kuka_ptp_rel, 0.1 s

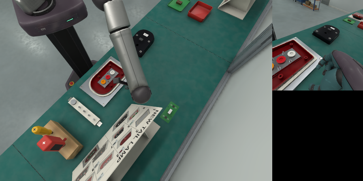R joints -40 86 -40 59 -117 -95 45, 454 216 56, -28 -29 -92, -73 69 1, 24, tips 15 19 124, 15 74 125, 6 43 74, -10 40 66, -22 39 60. Torso joints 816. Base. Camera 773 98 753, -34 18 -92, 47 88 0

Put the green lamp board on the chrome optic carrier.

PTP_REL {A1 0.53, A2 -0.40, A3 0.45, A4 0.31, A5 2.28, A6 1.63, A7 2.21}
GRIP(24.8)
